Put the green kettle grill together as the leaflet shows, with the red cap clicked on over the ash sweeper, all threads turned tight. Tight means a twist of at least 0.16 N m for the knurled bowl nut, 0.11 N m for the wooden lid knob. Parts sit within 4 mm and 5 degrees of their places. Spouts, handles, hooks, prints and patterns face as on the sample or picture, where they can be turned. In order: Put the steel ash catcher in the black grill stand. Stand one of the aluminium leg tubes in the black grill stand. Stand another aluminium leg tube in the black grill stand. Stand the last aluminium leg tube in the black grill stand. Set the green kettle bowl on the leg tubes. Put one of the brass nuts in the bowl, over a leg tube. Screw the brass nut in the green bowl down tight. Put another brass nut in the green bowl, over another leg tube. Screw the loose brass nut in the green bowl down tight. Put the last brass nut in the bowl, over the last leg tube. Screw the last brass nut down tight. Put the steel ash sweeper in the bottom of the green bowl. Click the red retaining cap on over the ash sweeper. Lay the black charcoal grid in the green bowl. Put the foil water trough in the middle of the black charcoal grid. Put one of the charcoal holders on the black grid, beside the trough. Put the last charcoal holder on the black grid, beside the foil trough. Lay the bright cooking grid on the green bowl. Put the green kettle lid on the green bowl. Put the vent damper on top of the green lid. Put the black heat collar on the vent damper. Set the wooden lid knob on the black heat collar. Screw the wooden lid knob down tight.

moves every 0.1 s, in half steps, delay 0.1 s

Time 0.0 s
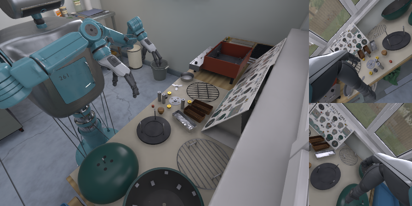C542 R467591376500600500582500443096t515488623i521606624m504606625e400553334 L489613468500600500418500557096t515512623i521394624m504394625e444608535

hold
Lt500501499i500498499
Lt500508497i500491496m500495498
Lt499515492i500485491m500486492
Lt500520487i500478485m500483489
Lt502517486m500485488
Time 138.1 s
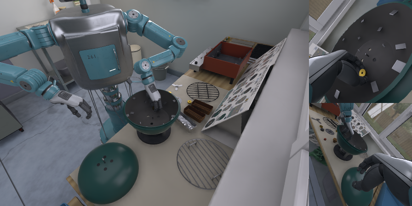C542 R416619368510599498598490481033t515523624i523571625m507571625e319559390 L493645402500600506437495578022t515472625i524435626m507434626e528595472

L500502502500504498500t501488497i499506498m500505498
L500502502500538502500t502484495i499508497m499507497
L501502504503578505500i499509497e541462552
L499500504502604508500t501485495i499510497m500507497
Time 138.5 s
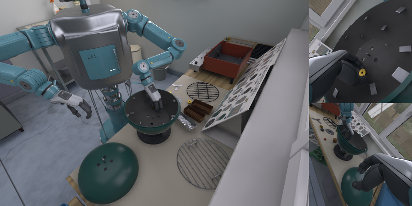C542 R416619369510599498598490481033t515523624i523571625m507571625e319559390 L493645403501600507445495583018t516469624i524436625m506437624e531593476

L501500504502612508500m500507498
L501500504502606508500t500485495i498512497e525456539
L501500504502596508500
L501500504502588508500t501487496i498512497
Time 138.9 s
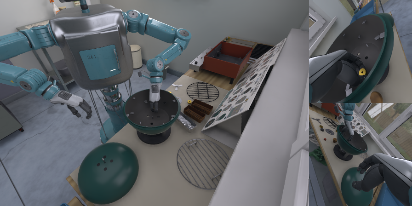C542 R416619368510599498598490481033t515523624i523571625m507571625e319559390 L494645403502600507518492598017t515468623i524435625m506436625e537584484

L502502502501586506500i498511497
L502502502501586506500t501489497i498510497m500507498
L502500502501590506500t501490497i498509497m500506498
L502500502502598508500t500491497m500505498
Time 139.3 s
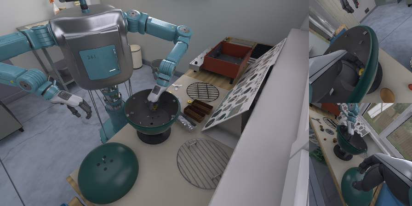C542 R416619369510599498598490481033t515523624i523571625m507571625e319559390 L494645403502600506572494570017t516469624i524435626m506436625e536584479

L502500502502606508500t500491498e468510423
L502500500502610508500
L502500500503612505500t501490497
L498500500503612505500e436492400
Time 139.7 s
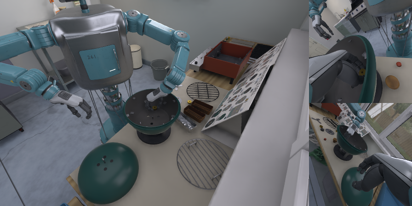C542 R416619369510599498598490481033t515523624i523571625m507571625e319559390 L494645402501600506600499502018t515469624i523435626m506436625e527586462

L498500500503598505500t500494499i500506499m500503499
L498498500501564504500t500499500i500501500m500501500
L498498502500528502500t500501500i500499500m500499500
L498500502500500500500t500501500i500498500m500498500
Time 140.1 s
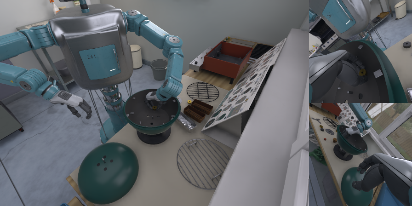C542 R416619368510599498598490481033t515523624i523571625m507571625e319559390 L494645402501600506585502448019t515470624i524436626m506437625e519584451

L500500500502474498500t500501500i500497500m500497500
L502496500499434496500t500501500i500496500m500497500e544496549
L504492501499404494500t500503500i500496500m500497500
L505488503499390494500
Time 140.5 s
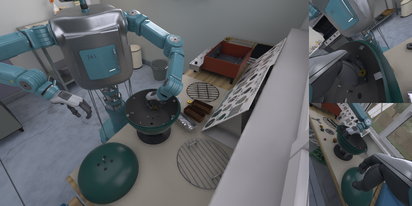C542 R416619368510599498598490481033t515523624i523571625m507571625e319559390 L494645402502600506594501465024t515472624i524433626m506434625e522584455

L500488502499388494500m500499500
L498492500499390494500e547480588
L498496498497394495500
L498500500497402495500m500499500
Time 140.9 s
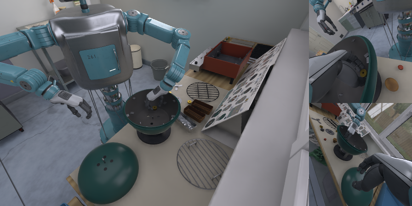C542 R416619369510599498598490481033t515523624i523571625m507571625e319559390 L494643403502600508587494550029t515475624i524430626m506431625e536581477

L496500501497410497500t500501500
L494498501499412496500e505514530
L496498501499410496500e495544522
L498502498499406494500e485556506
